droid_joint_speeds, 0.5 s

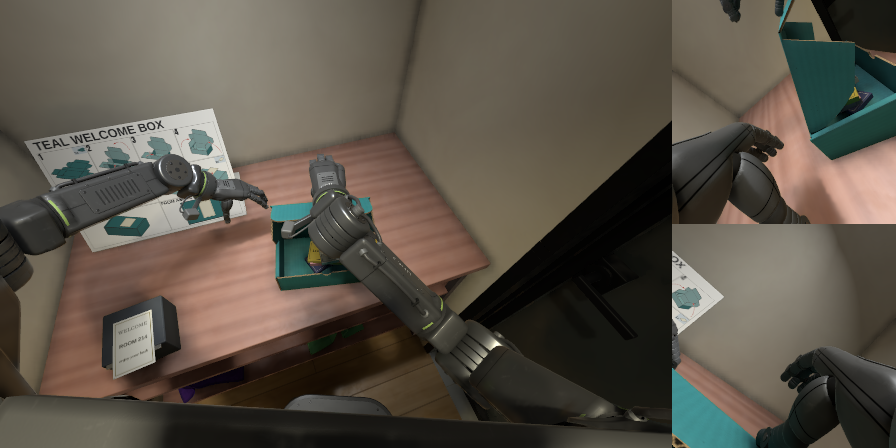R joints 24 3 -49 110 -24 -68 42, 534 62 1071, 54 11 -83, 82 17 55, 56, tips 13 7 105, 17 76 105, 3 76 106, -10 76 103, -23 77 91. L joints 64 54 -88 76 117 -39 -60, 557 254 936, 3 -7 -100, -49 87 -8, 81, tips 13 10 103, 18 -89 104, 3 -90 105, -11 -90 102, -24 -88 86. Torso joints 848. Base. Head 3 54. Camera 126 6 1508, 58 3 -81, 5 -100 0

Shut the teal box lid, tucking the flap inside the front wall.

[-0.50, 0.26, -0.25, 0.24, -0.61, 0.20, 0.37, 0.22, -0.002, -0.006, -0.001, 0.000, 0.000, 0.000, 0.000, 0.000, 0.000, 0.000, 0.000, 0.000, 0.000, 0.000, 0.000, 0.05, -0.23, -0.05, -0.09, -0.10, -0.03, 0.07, 0.00, 0.000, 0.000, 0.000, 0.000, 0.000, 0.000, 0.000, 0.000, 0.000, 0.000, 0.000, 0.000, 0.000, 0.000, 0.000, -0.001, 0.000, 0.000, 0.000, 0.00, 0.00]
